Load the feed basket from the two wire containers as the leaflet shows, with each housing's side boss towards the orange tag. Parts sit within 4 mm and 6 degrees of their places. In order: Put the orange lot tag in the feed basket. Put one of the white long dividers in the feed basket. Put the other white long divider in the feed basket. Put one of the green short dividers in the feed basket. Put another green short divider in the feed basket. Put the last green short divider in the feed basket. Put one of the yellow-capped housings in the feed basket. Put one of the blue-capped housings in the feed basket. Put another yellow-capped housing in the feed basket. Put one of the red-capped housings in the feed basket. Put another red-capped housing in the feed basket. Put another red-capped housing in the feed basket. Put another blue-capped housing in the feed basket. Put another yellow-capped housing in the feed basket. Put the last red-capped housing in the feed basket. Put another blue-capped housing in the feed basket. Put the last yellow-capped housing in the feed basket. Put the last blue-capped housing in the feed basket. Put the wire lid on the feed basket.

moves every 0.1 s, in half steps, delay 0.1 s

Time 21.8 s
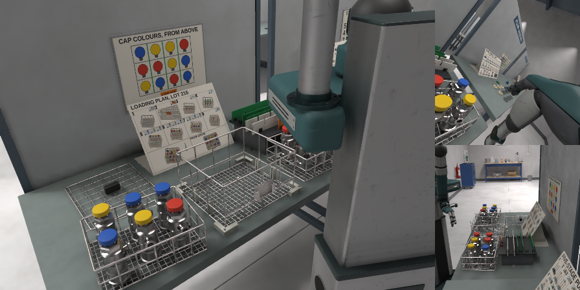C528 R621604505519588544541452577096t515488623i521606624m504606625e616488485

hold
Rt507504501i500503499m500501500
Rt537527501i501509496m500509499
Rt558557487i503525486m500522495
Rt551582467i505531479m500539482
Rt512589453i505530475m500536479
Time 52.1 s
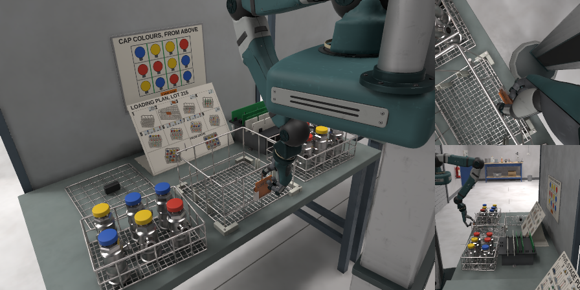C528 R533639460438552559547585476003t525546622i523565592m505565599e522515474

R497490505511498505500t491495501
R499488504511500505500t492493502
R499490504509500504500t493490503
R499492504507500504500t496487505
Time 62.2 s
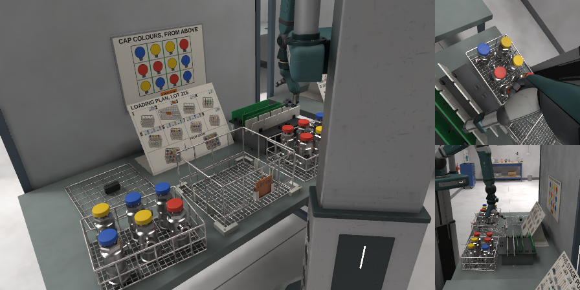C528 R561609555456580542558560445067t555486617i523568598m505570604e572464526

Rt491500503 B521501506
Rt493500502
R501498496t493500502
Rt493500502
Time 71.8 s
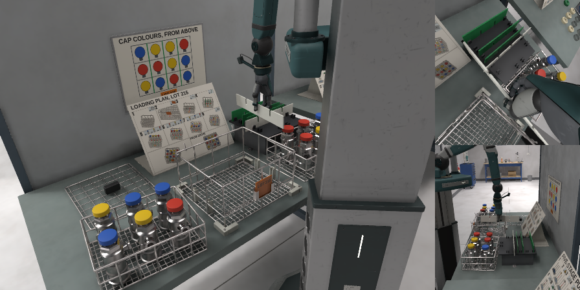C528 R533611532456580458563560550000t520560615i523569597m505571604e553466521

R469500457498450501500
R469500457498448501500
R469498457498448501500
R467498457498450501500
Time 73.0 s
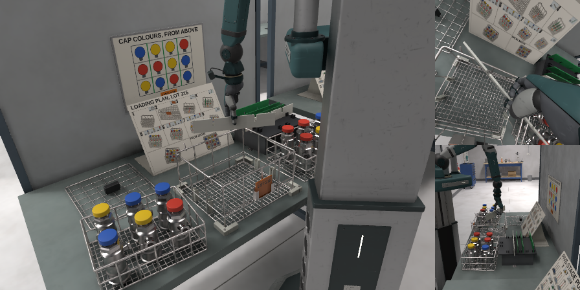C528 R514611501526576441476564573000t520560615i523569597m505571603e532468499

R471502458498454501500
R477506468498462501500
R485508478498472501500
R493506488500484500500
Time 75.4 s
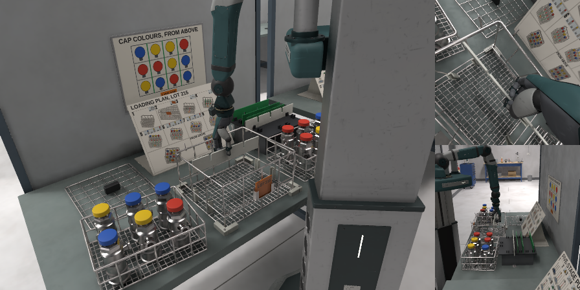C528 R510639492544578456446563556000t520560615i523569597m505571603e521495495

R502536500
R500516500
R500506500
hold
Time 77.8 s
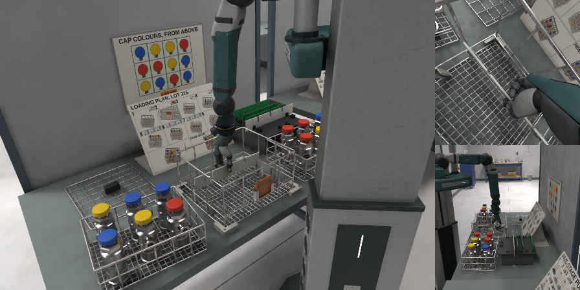C528 R510653493544578456446562557000t520560615i523569597m505571603e521507495

R500510500499500498500
R500510500
R498510500500500498500
R498512500
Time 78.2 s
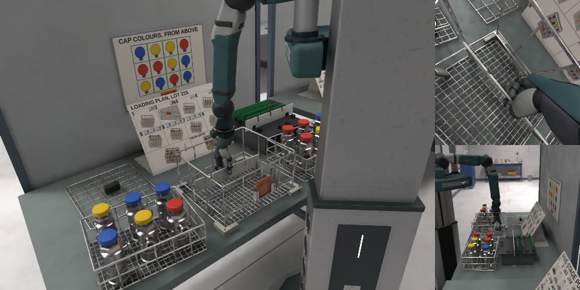C528 R510655493545577455447564556000t520560615i523569597m505571603e521510495

R500512500499500498500
R500510500
R500510500
R498510500500500498500
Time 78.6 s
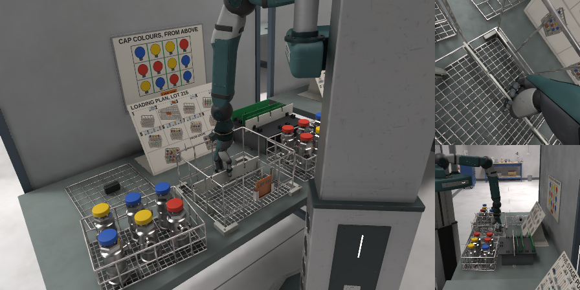C528 R510658493546576455448565556000t520560615i523569597m505571603e521513495

R498510500
R500510500500500498500
R500510500
R500510500500500500500
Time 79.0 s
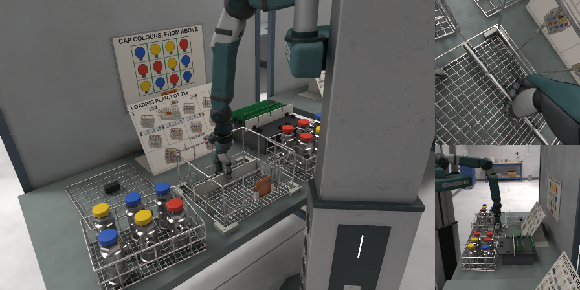C528 R509660492547575454449566556000t520560615i523569597m505571603e521516495

R500508500
hold
hold
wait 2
Rt497486507i500499500
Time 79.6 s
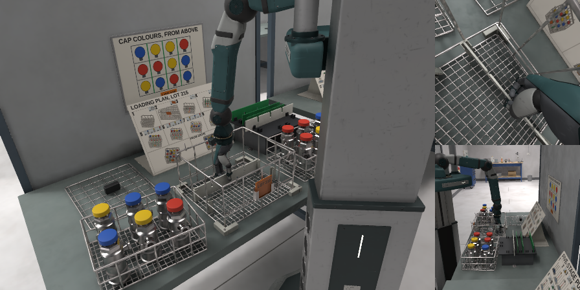C528 R509661492547575455449566556000t520560615i523569597m505571603e521517495

hold
Rt497486507
Rt498492503i500501500
Rt500499500
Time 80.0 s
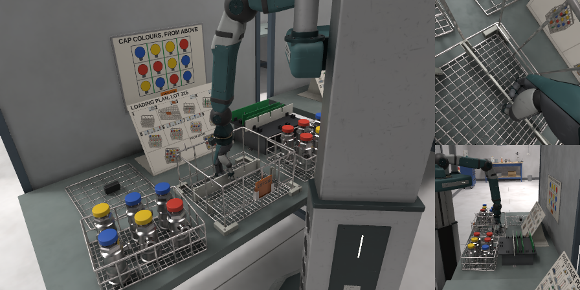C528 R509661493547575455449566556009t517546622i523569598m505571604e521517495

Rt500503499
Rt501504499
Rt501503499
hold
Rt500501499
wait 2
R500500500
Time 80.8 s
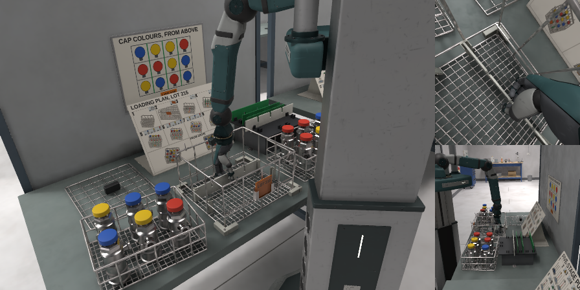C528 R509661493547575455449566556005t518550620i523570598m505571604e521517495

R498498501
R498494501
R497486503t499498501
R497476503
R498464501
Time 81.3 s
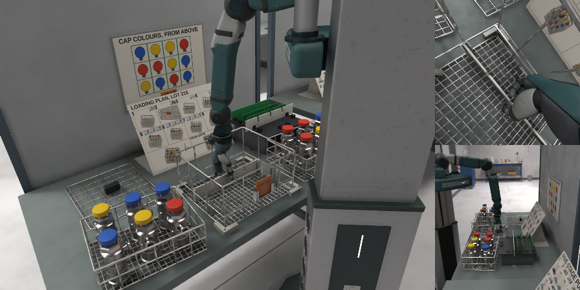C528 R508659493547576455449565556006t517549621i523570598m505571604e521514495

R502448500
R502432500501500502500
R500416500501500504500
R500406500501500504500
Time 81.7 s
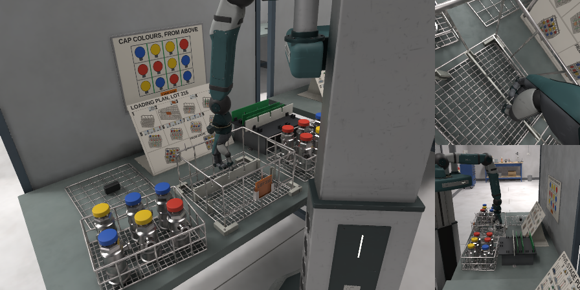C528 R508646493546577455448564556007t517548621i523570598m505571604e521499495

R502402500501502504500
R503404503501504504500
R508416510501510502500
R513434522501522502500
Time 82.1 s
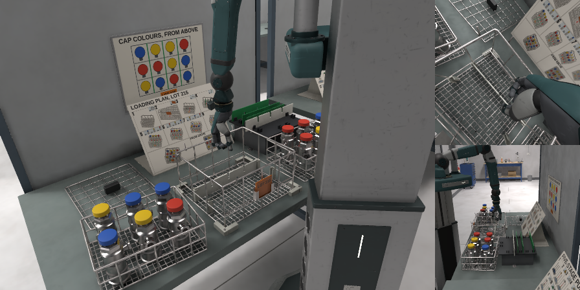C528 R509626494541579455446561559007t517548621i523570598m505571604e525479495

R519460538500538500500
R527482550500550500500
R531494557500558500500
R533500560500560500500
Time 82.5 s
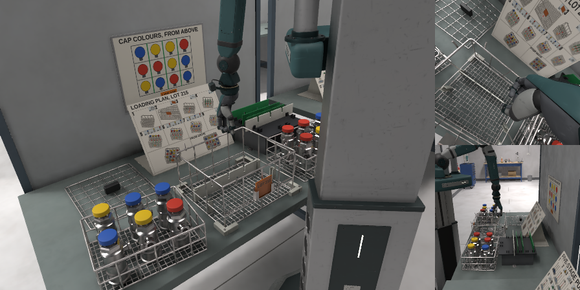C528 R513618502525580445467560573007t517548621i523570598m505571604e532473502

R535502558500562500500
R535500558500562500500
R533500560500562500500
R535500558500562500500
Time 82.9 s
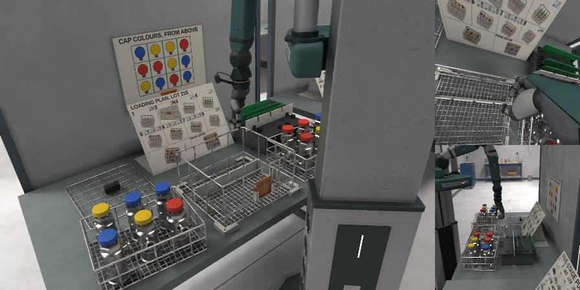C528 R519618515497580440504560580007t517548621i523570598m505571604e539472512

R535500558500562500500
R535500558500560500500
R535500558500562500500
R533500558500562500500
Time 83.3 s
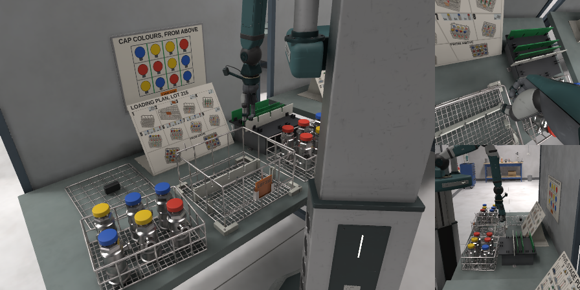C528 R526618528470580448540560569007t517548621i523570598m505571604e547472521

R533500558500562500500
R535500558500560500500
R534500560500562500500
R534500560500562500500
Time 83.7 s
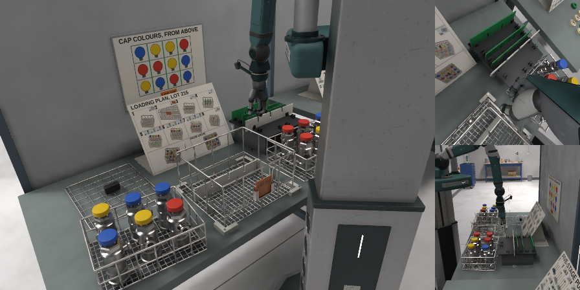C528 R533618542449580468567560543007t517548621i523570598m505571604e555473527

R534500562500562500500
R534500562500562500500
R532500562500562500500
R532500564500562500500
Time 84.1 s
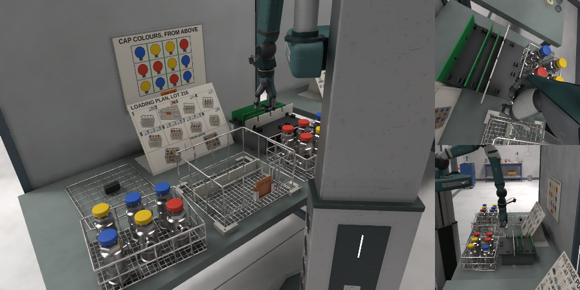C528 R540618557440580494580560507007t517548621i523570598m505571604e562474532

R533500566500562500500
R534500564500560500500
R531500565500560500500
R529504565502560500500
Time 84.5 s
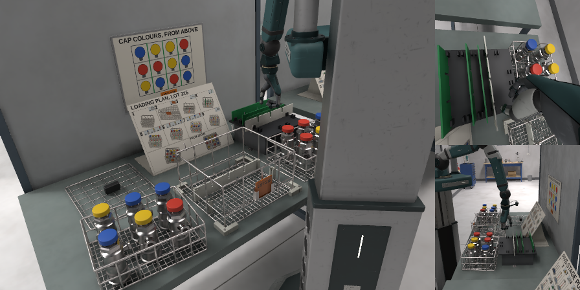C528 R547618572444580522574560470007t517548621i523570598m505571604e568477536

R527516558502554500500
R521528547500544500500
R515540531500528500500
R507546514500512500500
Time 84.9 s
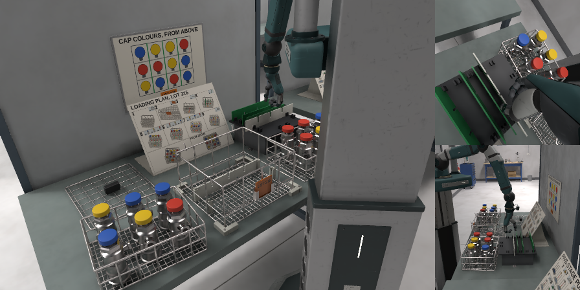C528 R553623584456580541559560445007t517548621i523570598m505571604e571485540

R503534505500504500500
R500516500
R500504500
hold
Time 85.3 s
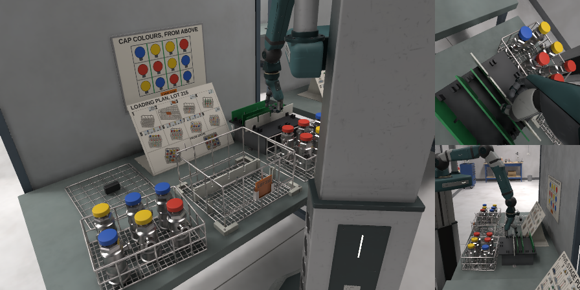C528 R554629586458580542557560443007t517548621i523570598m505571604e570490541

hold
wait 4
Rt502510495
hold
hold
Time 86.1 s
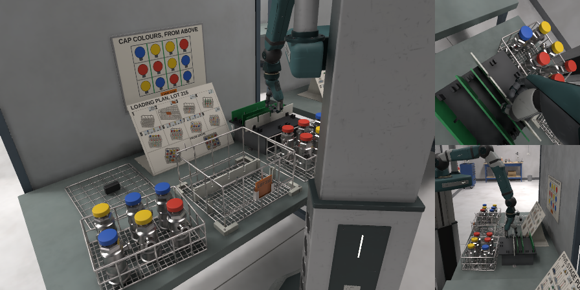C528 R554629586457580542557560444001t518554618i523570598m505571604e570490541

hold
hold
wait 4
R500504500
R500510500
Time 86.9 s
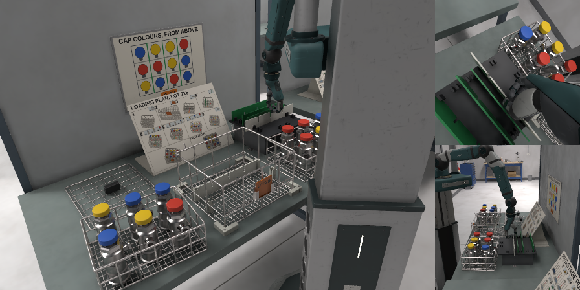C528 R554629586457580542557560444000t519557616i523570598m505571604e570490541

R500518498
R500524498
R500526500
R500528500
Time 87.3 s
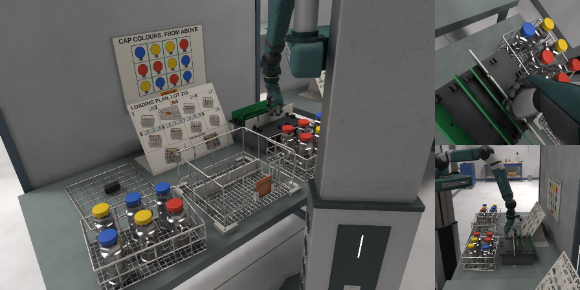C528 R554634586457580542557560443000t519558616i523570598m505571604e570495542

R500528500502500500500
R502528499
R502522500t501501500
R500518500
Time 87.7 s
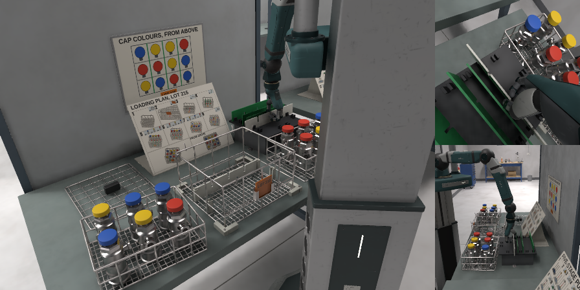C528 R554640585457580542557560444000t519557616i523570598m505571604e570500542

R500510500
hold
Rt499500501
Rt499499501
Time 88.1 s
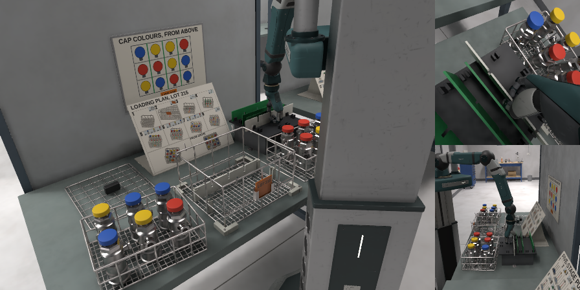C528 R554641585457580543557560444000t519557617i523570598m505570604e570501542

Rt498499501
Rt499500499
Rt500501499
hold
Rt503508494
Rt504513491
hold
Rt503512491i500499500
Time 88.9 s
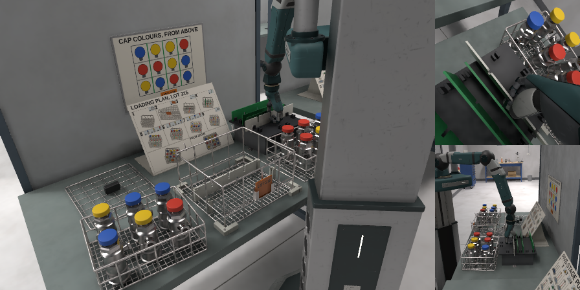C528 R554641585457580543557560444000t520560615i523570597m505571603e570501542

Rt503512491
R500502500
hold
hold
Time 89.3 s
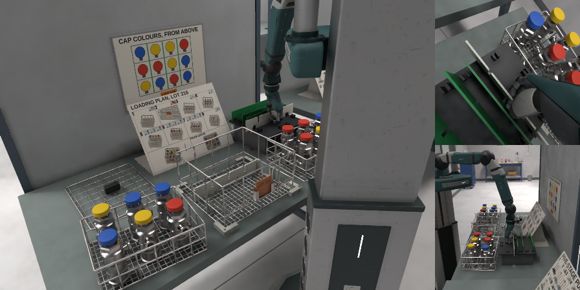C528 R554641586457580543557560444000t520561615i523570597m505571603e570501542

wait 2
R500496500
R500492500
R500480500
R500468500
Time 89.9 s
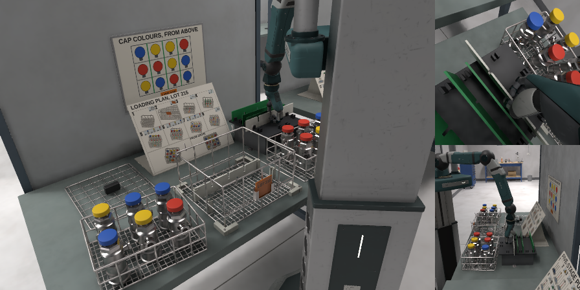C528 R554640585457580543557560444000t520561615i523571597m505572603e570499542

R500450500
R500434500
R500422500
R499422496500496500500
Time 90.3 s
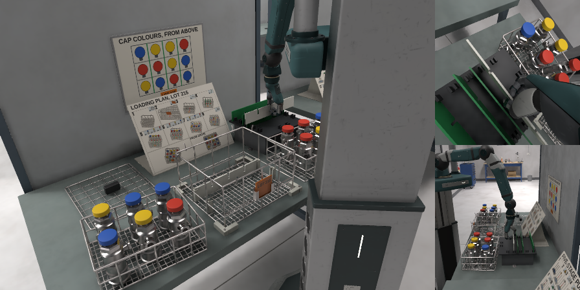C528 R554630586457580543557561444000t520561615i523571597m505572603e570491541

R496434483500488500500
R491450469498478500500
R487470452498466500500
R484486438498456500500
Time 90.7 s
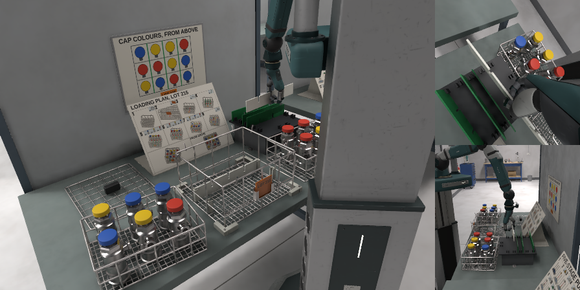C528 R552615580452580537563560451000t520561615i523571597m505572603e570475536

R482496432498452500500
R480498431498450500500
R480498431498450500500
R480498431498450500500
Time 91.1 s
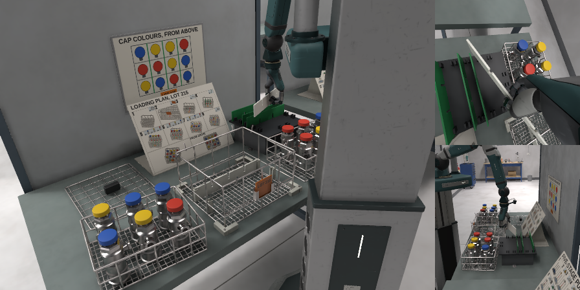C528 R548614565443580517577560477000t520561615i523571597m505572603e566470532

R480500433498448500500
R481500436498448500500
R481498436498450500500
R481498437498450500500
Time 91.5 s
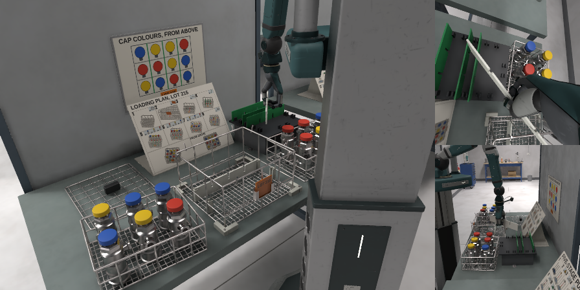C528 R543613549441580493580560507000t520561615i523571597m505572603e561468528

R481500436498450500500
R481500437498450500500
R480498439498450500500
R480498441498450500500
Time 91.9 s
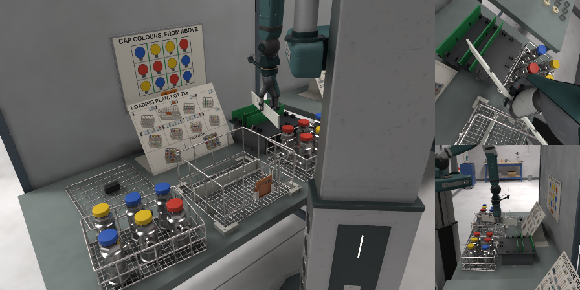C528 R539613534448580470572560536000t520561615i523571597m505572603e555467523

R480498441498450500500
R479498443498450500500
R479498445498450501500
R479500443498448501500
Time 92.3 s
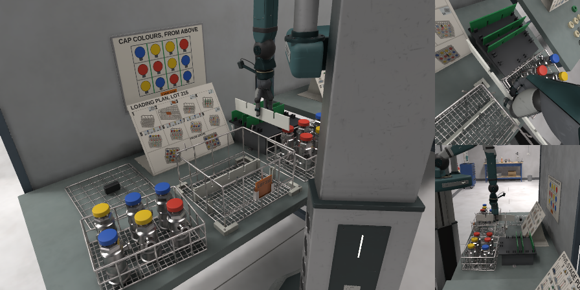C528 R534613520464579451553561559000t520561615i523571597m505572603e548466517

R481500444498448501500
R481498446498450500500
R481498446498450500500
R481498446498450500500
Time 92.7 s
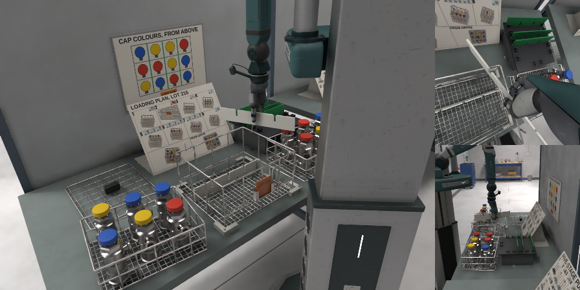C528 R530613508485579440526562574000t520561615i523571597m505572603e541466509

R481500446498450500500
R480500448498450501500
R482498448498450501500
R482498448498450500500
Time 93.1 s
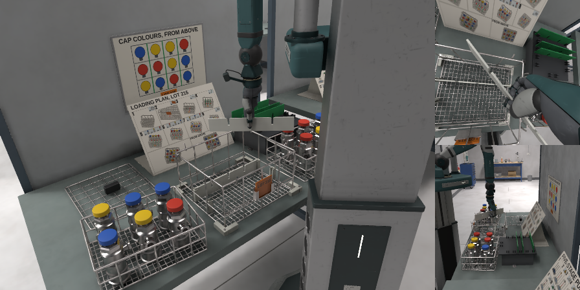C528 R527613497506578438500563578000t520561615i523571597m505572603e536466502

R480498448498450500500
R480500448498450500500
R482500448498452500500
R483502451498454500500
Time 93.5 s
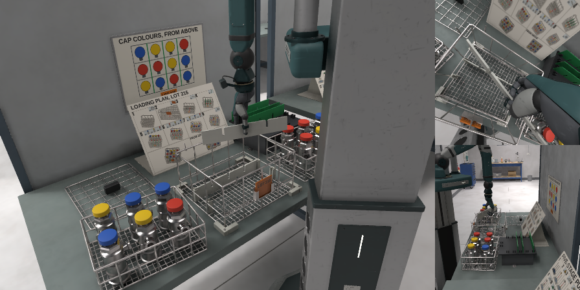C528 R523613484532577444468564570000t520561615i523571597m505572603e529466489

R487506462498462501500
R490508473500474502500
R493506486500486500500
R497504495500494500500
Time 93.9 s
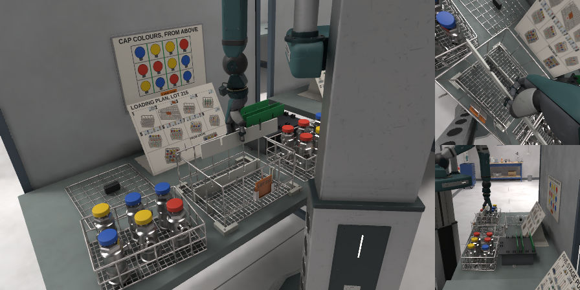C528 R521614476544576453452564559000t520561615i523571597m505572603e526468483

R500502498500498500500
hold
R502500500
hold
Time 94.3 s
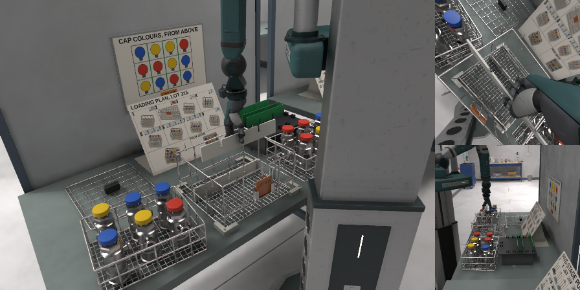C528 R521615476546576454450565558000t520561615i523571597m505572603e526468482

hold
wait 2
R502502500501498504500
R504508501502496507500
R506518500503492511500
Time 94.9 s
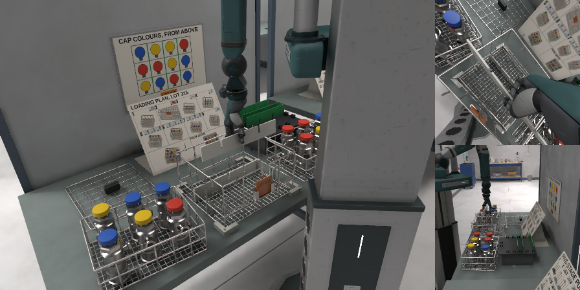C528 R521615476545577455448564557000t520561615i523571597m505572603e525469482

R508528500505490514500
R508538500503494511500
R504548501502498507500
R502556500
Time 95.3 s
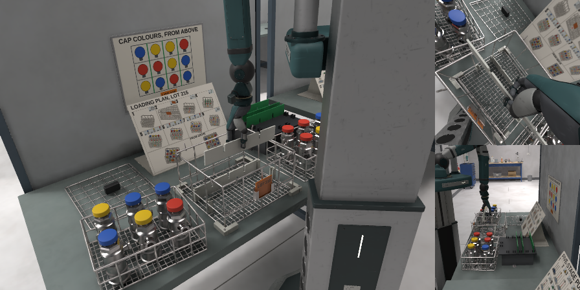C528 R522622476541582459441558556000t520561614i523571597m505572603e522476483

R500562500
R500568500
R500572500
R500566500
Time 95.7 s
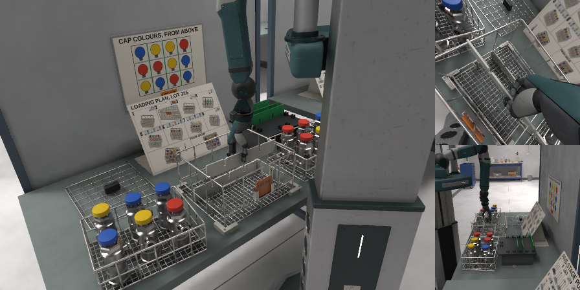C528 R522637476541582459440558556000t520561614i523571597m505572603e518491484

R500558500
R502538500
R502518500
hold
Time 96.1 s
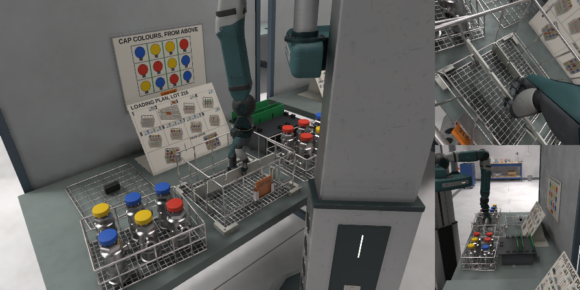C528 R522647476541582459440558556000t520561614i523571597m505572603e517500485

hold
hold
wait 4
R498500501499498496500
R495502503495498486500
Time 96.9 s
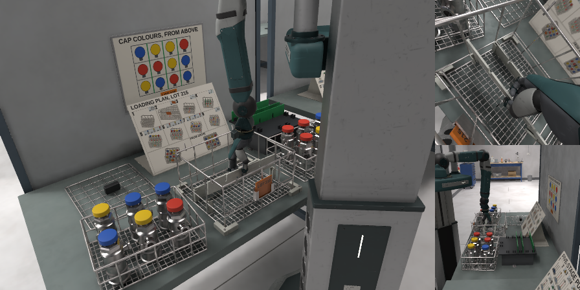C528 R522648476541582459440558556000t520561614i523571597m505572603e517500485

R497506503494500482500
R497508503496500484500
R498510501497500489500
R498510500
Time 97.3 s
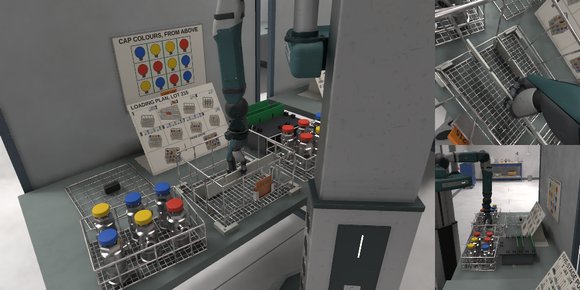C528 R522649476549576457446565554000t520561614i523571597m505572603e517502485

R498510500
R499510498
R499510498
R497510497
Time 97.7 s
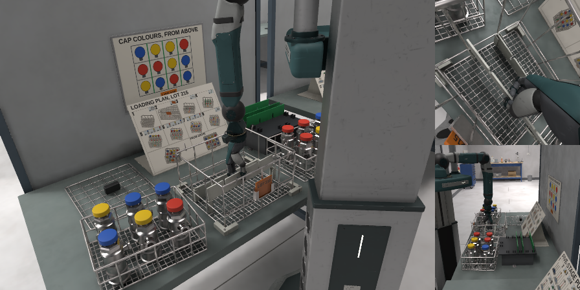C528 R521651476551574457448567553000t520561614i523571597m505572603e517505485

R498510500
R500510500
R500510498
R500510498501500502500
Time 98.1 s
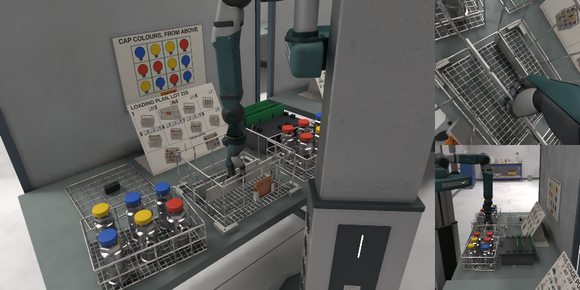C528 R521654476551574457448567553000t520561614i523571597m505572604e517507485

R500510500501500504500
R500512500
R500512498501498502500
R500510498
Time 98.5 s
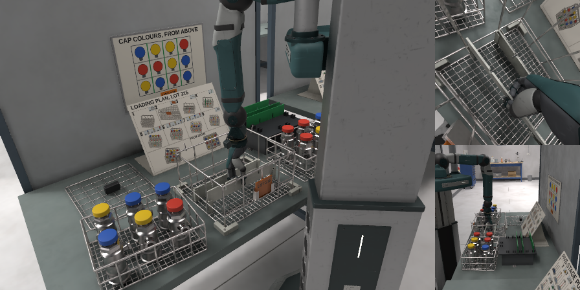C528 R521656476549576457447565554000t521561614i523571597m505572604e517510485

R500510500501500502500
R500512500501500504500
R500512498
R500510498501500502500
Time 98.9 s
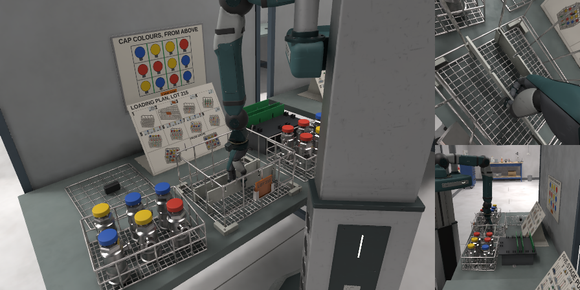C528 R522659476548577458445564554000t521561614i523571597m505572604e517512485

R500510498501500502500
R500510498501500502500
R500510500
R500510500501498502500
